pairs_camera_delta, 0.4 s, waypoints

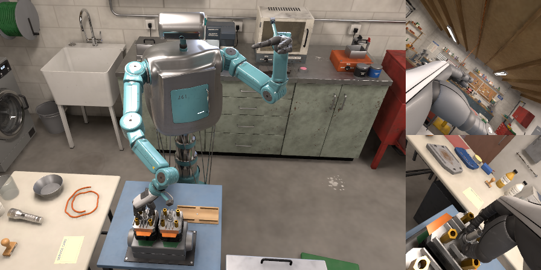R -234 327 1257, 0 78 62, -99 9 -12, 11, tips 11 29 124, 20 65 126, 6 45 70. L 221 -300 1060, -80 33 -50, -59 -27 76, 96, tips 15 12 123, 21 -106 124, 4 -106 125. Base. Camera 2015, 0 -78 -62

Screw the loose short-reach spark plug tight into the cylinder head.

R: position x=+0 y=+0 z=+0 rotation rx=+0.1 ry=+0.0 rz=+0.0 grip=-11 thumb thumb_x=-1 thumb_y=+16 thumb_z=-2 index index_x=+4 index_y=-16 index_z=-3 middle middle_x=+0 middle_y=+0 middle_z=+0 | L: position x=+0 y=+0 z=+0 | base forward=+0 left=+0 turn_left=+0.0
